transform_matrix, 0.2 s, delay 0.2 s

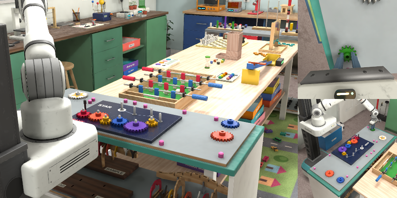R 501 475 36, 0 0 -100, 0 -100 0, 23. Base. Camera -703 -770 637, 82 46 -34, 49 -87 0
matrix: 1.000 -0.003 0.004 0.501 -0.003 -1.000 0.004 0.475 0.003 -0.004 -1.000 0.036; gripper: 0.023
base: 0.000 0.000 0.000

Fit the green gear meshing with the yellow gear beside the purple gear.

matrix: 1.000 -0.003 0.004 0.505 -0.003 -1.000 0.005 0.450 0.004 -0.005 -1.000 0.087; gripper: 0.000
